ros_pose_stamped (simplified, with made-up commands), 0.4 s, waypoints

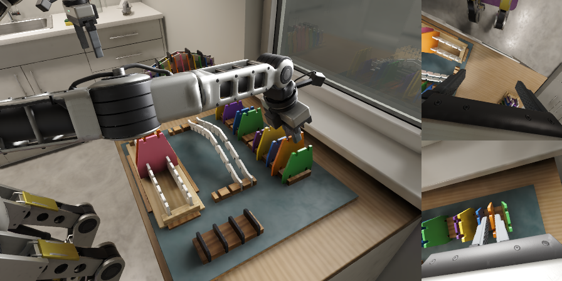R 653 -452 132, 40 -9 -91, -22 -98 0, 16. L 391 103 294, 0 0 -100, 0 100 0, 110. Base. Camera 179 -728 528, 48 63 -61, 77 -64 -5
right_pose: {position: {x: 0.6530, y: -0.4518, z: 0.1321}, orientation: {x: 0.971, y: -0.109, z: 0.210, w: 0.022}}
right_gripper: {position: 0.0155}
left_pose: {position: {x: 0.3905, y: 0.1033, z: 0.2942}, orientation: {x: 0.001, y: -1.000, z: 0.000, w: 0.000}}
left_gripper: {position: 0.1100}
base: {forward: 0.0000, left: 0.0000, turn_left: 0.000}

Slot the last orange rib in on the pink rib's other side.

right_pose: {position: {x: 0.6530, y: -0.4514, z: 0.1197}, orientation: {x: 0.971, y: -0.108, z: 0.210, w: 0.022}}
left_pose: {position: {x: 0.3906, y: 0.1034, z: 0.2942}, orientation: {x: 0.001, y: -1.000, z: 0.000, w: 0.000}}
base: {forward: -0.0001, left: 0.0000, turn_left: 0.000}
